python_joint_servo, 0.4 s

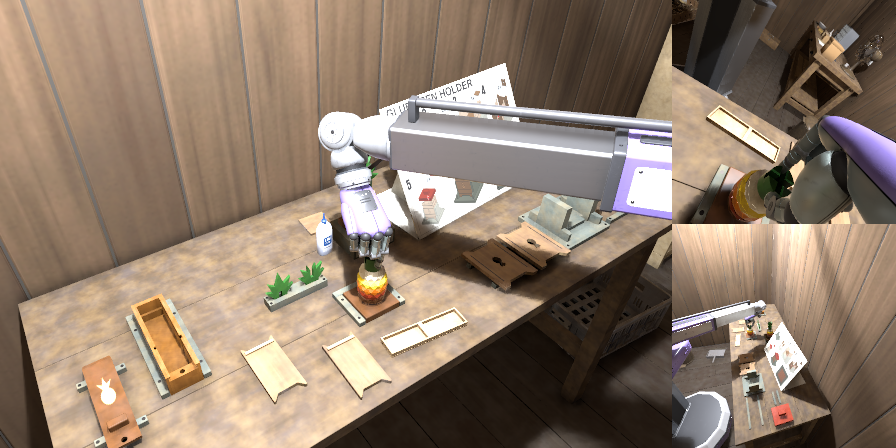R joints -47 85 297 26 -112 -133, 465 545 123, 0 -1 -100, -100 -8 0, 7, tips 15 27 121, 15 66 123, 7 32 77, -8 29 69, -17 30 60. Torso joints 697. Base. Camera -199 818 756, 75 -23 -62, -29 -96 -1
arm.servo_j([-0.826, 1.478, 0.297, 0.451, -1.951, -2.329])
arm.gripper.move(0.007)
arm.move_thumb(0.015, 0.027, 0.121)
arm.move_index(0.015, 0.066, 0.123)
arm.move_middle(0.007, 0.032, 0.077)
arm.move_ring(-0.008, 0.029, 0.069)
arm.move_little(-0.017, 0.030, 0.060)
torso.move(0.697)
base.move(0.000, 0.000, 0.000)

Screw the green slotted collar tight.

arm.servo_j([-0.791, 1.474, 0.272, 0.561, -1.806, -2.060])
arm.gripper.move(0.000)
arm.move_thumb(0.017, 0.041, 0.117)
arm.move_index(0.017, 0.051, 0.119)
arm.move_middle(0.007, 0.032, 0.071)
arm.move_ring(-0.009, 0.028, 0.064)
arm.move_little(-0.016, 0.030, 0.058)
